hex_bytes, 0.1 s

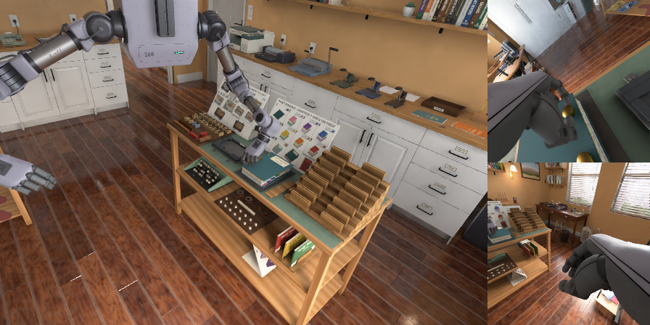R -528 559 649, 33 85 41, 90 -15 -41, 14, tips 15 32 125, 22 62 125, 5 61 126, -11 40 66, -27 37 60. L 101 814 1184, 1 100 0, 73 -1 69, 7, tips 15 -31 108, 22 -62 109, 5 -45 62, -12 -43 55, -28 -40 51. Base. Camera 867, 5 56 82, 100 -8 0

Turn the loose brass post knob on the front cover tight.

800800800800800800DAD800800800800800800800800800800800800800800800800800800803801817ECD7F982D80D8067D380F8008008008008008007FF8137FF800800800
